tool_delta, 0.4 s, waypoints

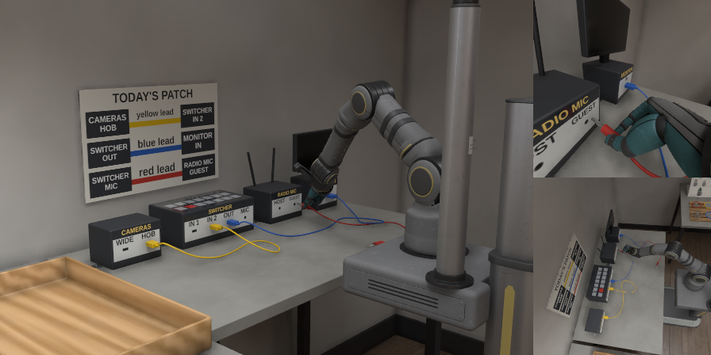R 131 472 1903, -48 79 38, 63 0 78, 1, tips 19 29 104, 13 49 105, 5 38 52. Base. Camera 522, 0 20 98, 100 0 0

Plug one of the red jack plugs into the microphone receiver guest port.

R498500499500500500499t496508498i501492497m500500501 B500500500
